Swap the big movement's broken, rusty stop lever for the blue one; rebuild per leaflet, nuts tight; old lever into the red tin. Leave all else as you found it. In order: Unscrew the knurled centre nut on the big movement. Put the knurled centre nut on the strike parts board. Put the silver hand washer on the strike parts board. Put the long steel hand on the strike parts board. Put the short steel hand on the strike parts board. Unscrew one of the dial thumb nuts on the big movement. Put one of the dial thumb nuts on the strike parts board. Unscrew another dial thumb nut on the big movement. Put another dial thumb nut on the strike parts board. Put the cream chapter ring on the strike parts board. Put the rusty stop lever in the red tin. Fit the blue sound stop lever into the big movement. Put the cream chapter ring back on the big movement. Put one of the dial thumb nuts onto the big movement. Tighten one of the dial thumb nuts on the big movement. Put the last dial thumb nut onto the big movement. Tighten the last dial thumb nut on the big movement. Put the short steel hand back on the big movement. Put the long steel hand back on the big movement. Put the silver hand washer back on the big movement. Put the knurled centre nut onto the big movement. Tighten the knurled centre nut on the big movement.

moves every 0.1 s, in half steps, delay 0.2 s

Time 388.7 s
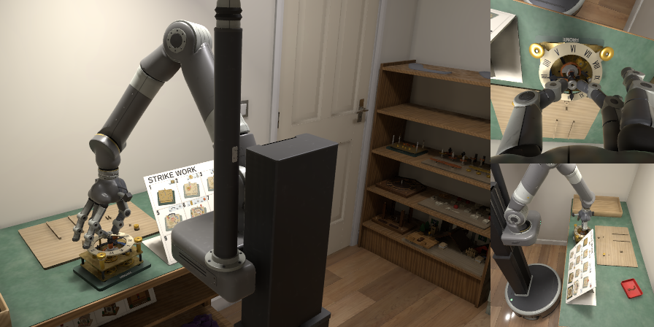C520 R401670567496600495434493425014t500480676i530596676m500518678r470595676e466525554

hold
hold
R500502500
R500506500
R500506500
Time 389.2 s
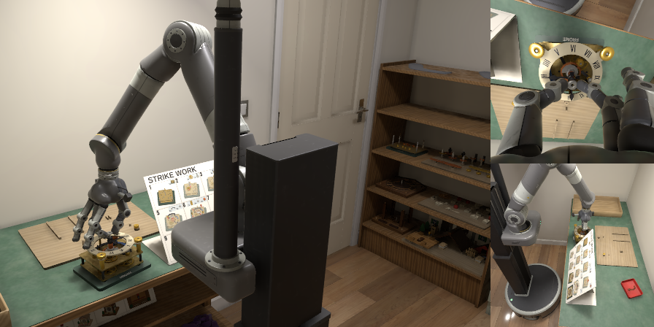C520 R401670567496600495434493425014t500480676i530596676m500518678r470595676e466525554

R500506500
hold
hold
hold
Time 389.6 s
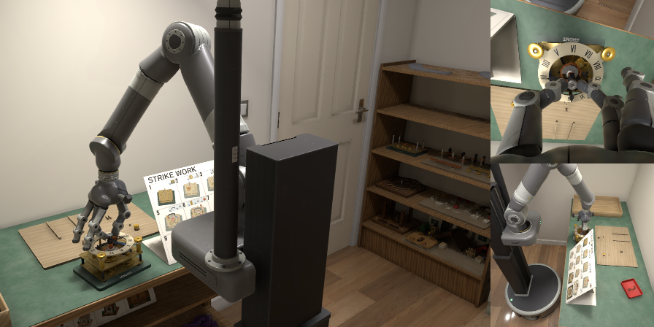C520 R401671567496600495434494425014t500480676i530596676m500518678r470595676e465526554

R500502498
R500504500
R500506500
R500508500
hold
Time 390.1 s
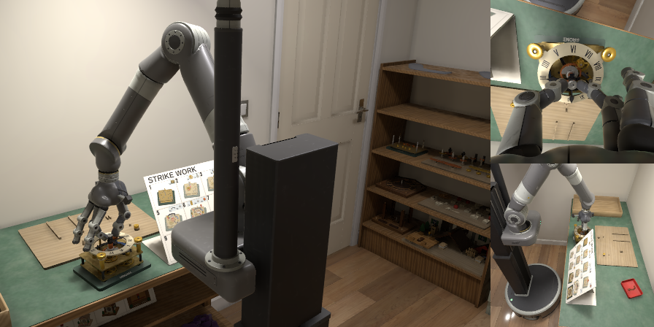C520 R401672567496600495434494425014t500480676i530596676m500518678r470595676e465526554

R500502500
hold
hold
Rt500503499m500494498
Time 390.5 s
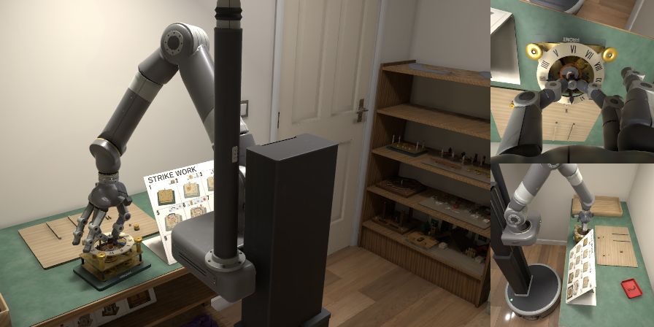C520 R401673567496600495434493425014t500480676i530596676m500518678r470595676e464526555

Rt500499500m500499500
Rt500498500m500502500
Rt500497500m500503500
Rt500497500m500504500
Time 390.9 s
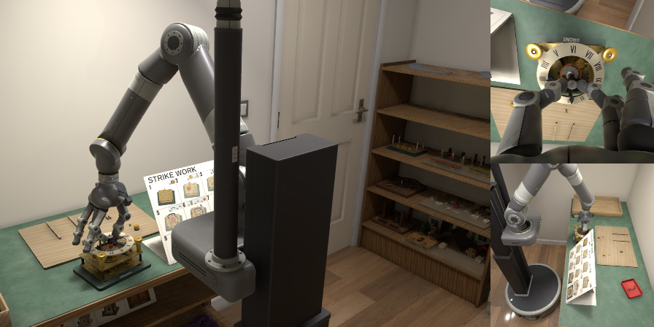C520 R401673567496600495434493425016t500479676i530596676m500519679r470595676e464526555

Rt500495500i500508496m500505500r500508496
Ri500517490r500516491
Ri500521487r500517490
Ri500519487r500516490
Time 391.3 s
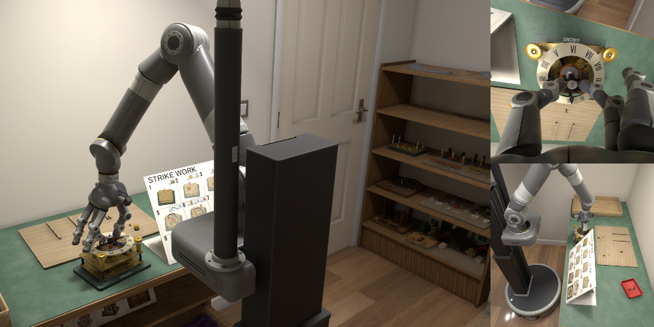C520 R401673567496600495434493425025t500475676i530600674m500523679r470599674e464526555

Ri500512490r500512492
Ri500507494r500510492
Ri500504496r500507494
Ri500503497
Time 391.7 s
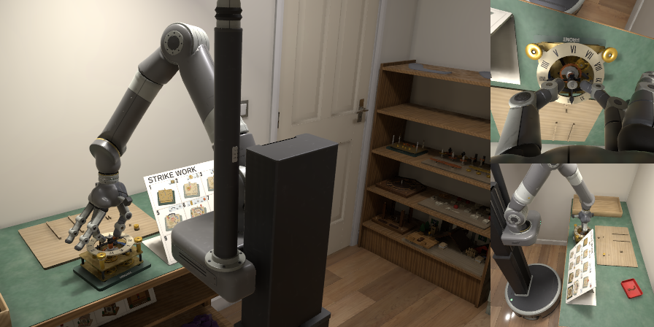C520 R401673567496600495434493425028t500473676i530621661m500525679r470619662e464526555

Ri500505496
Ri500503497
R502494500t500499500r500501499
R502484500i500505496
R500472500i500505496
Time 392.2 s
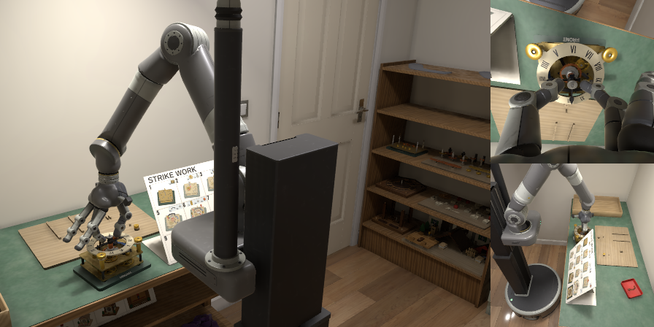C520 R401673567496600495434493425028t500473676i530621660m500525679r470624657e464526555

R500462500
R499462514500504500500
R496470536500512500500
R492482562498522500500
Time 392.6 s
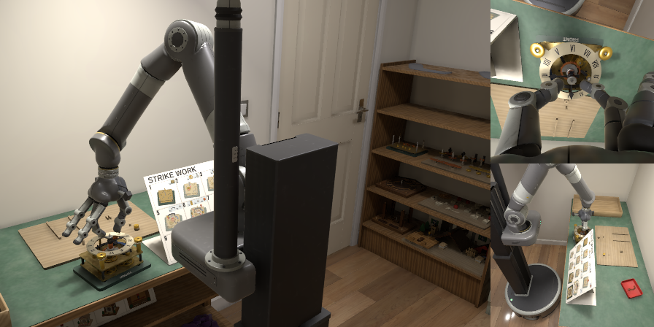C520 R401667567495600495434493425029t500472676i530624658m500525679r470625657e467524553

R491494584499530498500
R490500598500534498500
R488502604500536500500
R494500605500538502500
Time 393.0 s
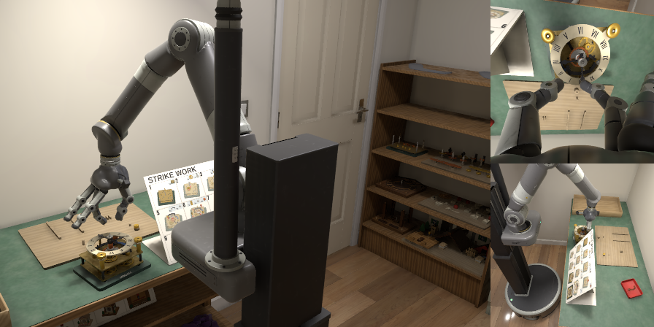C520 R400662579495600496423494436029t500472676i530625657m500525679r470625657e469524556

R502500607502542500500
R513500606502548500500
R524500602502554500500
R532516594502552500500
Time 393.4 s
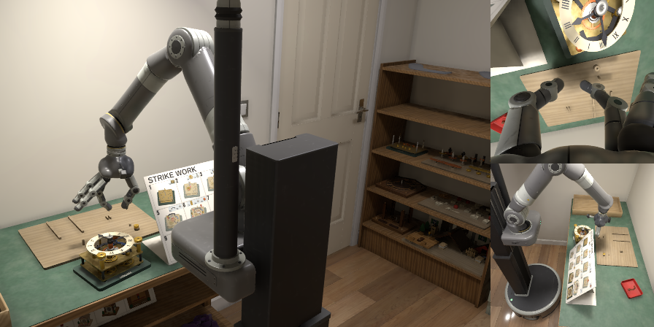C520 R398663603494600497408494462029t500472676i530625657m500525679r470625657e466530564

R535546578502546500500e485530531
R528572556502536500500e478538534
R516584530502520500500e476544533
R507582512502508500500
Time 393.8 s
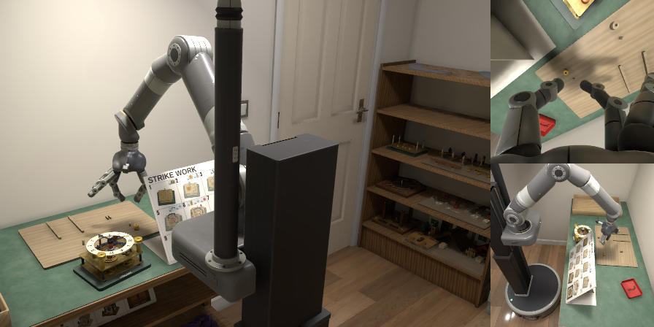C520 R405667623494600500400494501029t500472676i530625657m500525679r470625657e464536571

R502570500
R500548498
R500520498
hold
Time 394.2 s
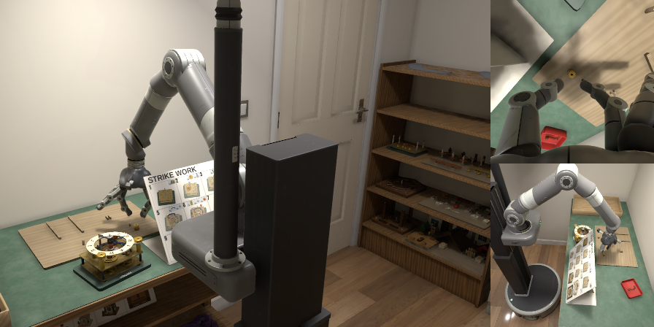C520 R407685628494600500401494511029t500472676i530625657m500525679r470625657e460545578

hold
hold
R498518500
R496534499
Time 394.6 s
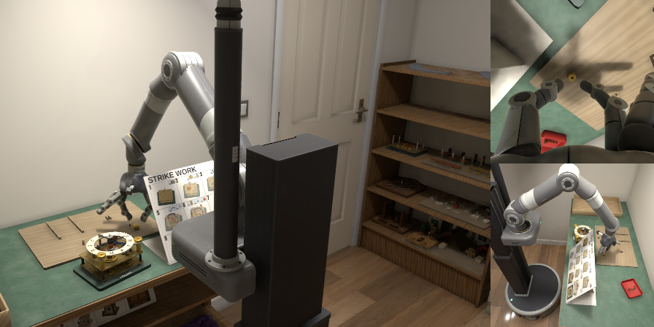C520 R407687628494600501401494510029t500472676i530625657m500525679r470625657e459547578

R496538499
R498532500
R500518500500502502500
hold
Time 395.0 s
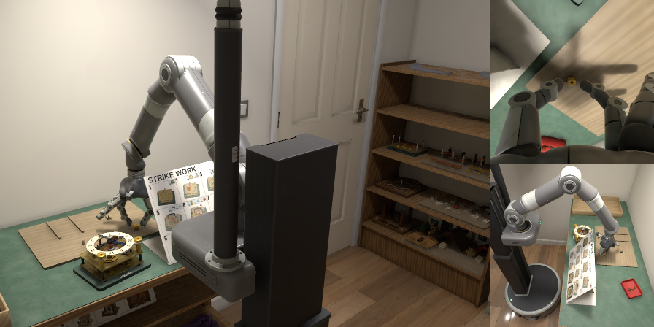C520 R407693628494600501401494510029t500472676i530625657m500525679r470625657e457550580

R502500500500500500500
hold
Rt500505499m500494499
Rt500506499
